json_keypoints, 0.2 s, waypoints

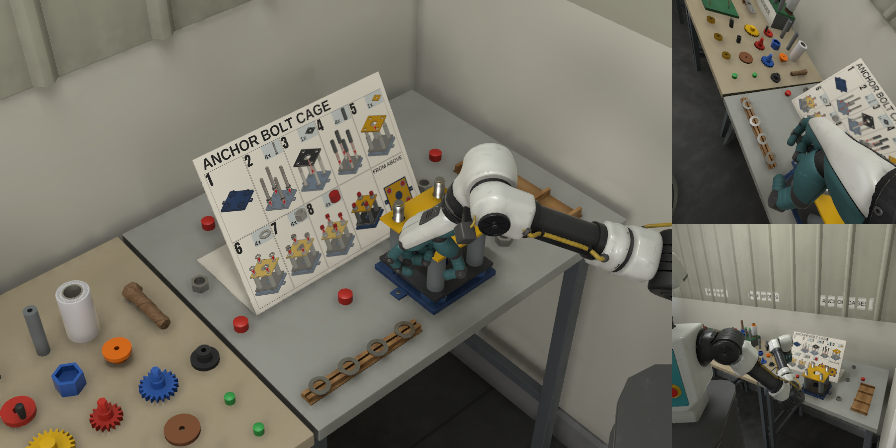R 429 -365 190, -15 1 -99, 99 0 -15, 30, tips 16 16 107, 16 78 107, 6 44 74, -10 40 66, -22 39 60. Base. Camera 261 690 1237, 22 -72 -66, -96 -27 -2
{"arm": {"points": [446.9, -366.4, 309.0, 404.4, -365.1, 194.0, 453.6, -365.2, 186.6], "thumb": [16.1, 16.1, 106.8], "index": [15.9, 78.0, 107.4], "middle": [6.1, 43.7, 74.3], "ring": [-9.9, 40.2, 66.0], "little": [-21.7, 38.9, 59.7]}, "base": [0.0, 0.0, 0.000]}

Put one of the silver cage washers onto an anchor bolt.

{"arm": {"points": [458.1, -387.4, 239.8, 425.1, -377.6, 122.2, 472.5, -390.9, 118.2], "thumb": [15.9, 16.1, 107.0], "index": [16.0, 77.9, 107.7], "middle": [6.1, 43.8, 74.7], "ring": [-9.9, 40.6, 66.1], "little": [-21.3, 39.3, 59.6]}, "base": [-0.3, 1.0, 0.000]}
